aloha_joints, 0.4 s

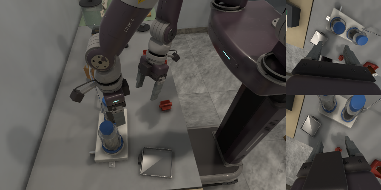R joints -36 31 33 100 -2 -4 2, 406 62 220, 28 20 -94, 59 -81 0, 74. L joints -2 36 27 79 0 37 -162, 508 174 257, 1 0 -100, 27 -96 0, 70. Torso joints 860. Base. Camera 431 506 709, -1 -65 -76, -100 8 -5
[-0.034, 0.626, 0.469, 1.385, 0.001, 0.649, -2.835, 0.74, -0.627, 0.535, 0.569, 1.749, -0.027, -0.064, 0.027, 0.78, 0.860, 0.000, 0.000, 0.000]

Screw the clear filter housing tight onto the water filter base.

[-0.034, 0.556, 0.494, 1.460, 0.001, 0.631, -2.835, 0.74, -0.626, 0.536, 0.569, 1.748, -0.027, -0.064, 0.027, 0.78, 0.860, 0.000, 0.000, 0.000]
